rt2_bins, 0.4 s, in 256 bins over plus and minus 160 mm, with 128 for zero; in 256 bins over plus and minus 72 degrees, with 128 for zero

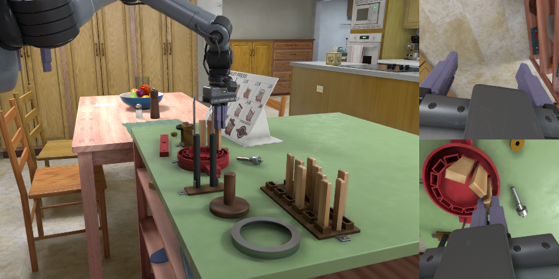R 484 -504 120, 0 0 -100, 71 -71 0, 8. L 387 63 298, 0 0 -100, 0 -100 0, 94. Base. Camera -613 -698 380, 94 19 -27, 20 -98 0

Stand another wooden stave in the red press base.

0 128 128 128 128 128 128 205 128 128 128 128 128 128 0 128 128 128
